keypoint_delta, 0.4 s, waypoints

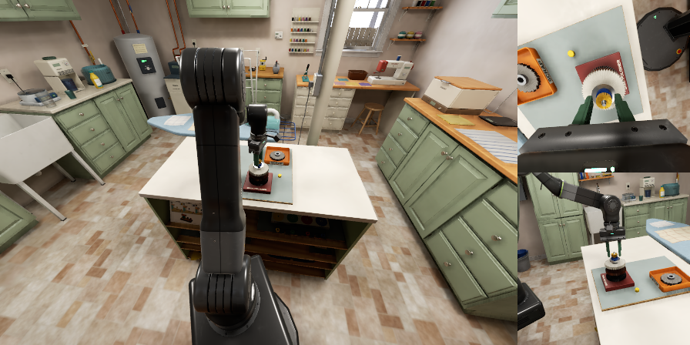R -2 503 642, 0 100 0, -35 0 -94, 39. Camera 669, 0 67 74, 100 0 0

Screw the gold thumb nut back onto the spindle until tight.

R500500499449500496552500506
